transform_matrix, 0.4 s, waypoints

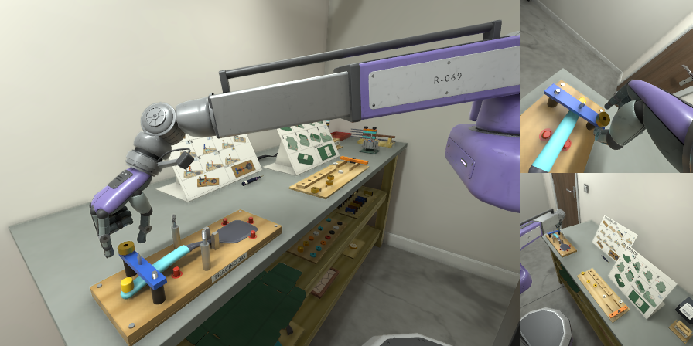R 678 429 93, -1 0 -100, 26 97 0, 20, tips 14 21 122, 15 77 123, 7 34 79, -8 30 73, -18 31 65. Base. Camera 282 664 358, 43 -84 -32, -89 -46 -1
matrix: -0.966 0.257 -0.008 0.678 0.257 0.966 0.004 0.429 0.009 0.002 -1.000 0.093; gripper: 0.020; thumb: 0.014 0.021 0.122; index: 0.015 0.077 0.123; middle: 0.007 0.034 0.079; ring: -0.008 0.030 0.073; little: -0.018 0.031 0.065
base: 0.000 0.000 0.000

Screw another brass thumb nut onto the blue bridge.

matrix: -0.939 0.338 -0.071 0.667 0.342 0.937 -0.071 0.400 0.043 -0.091 -0.995 0.134; gripper: 0.018; thumb: 0.015 0.022 0.122; index: 0.015 0.073 0.123; middle: 0.006 0.036 0.084; ring: -0.008 0.031 0.078; little: -0.018 0.032 0.069
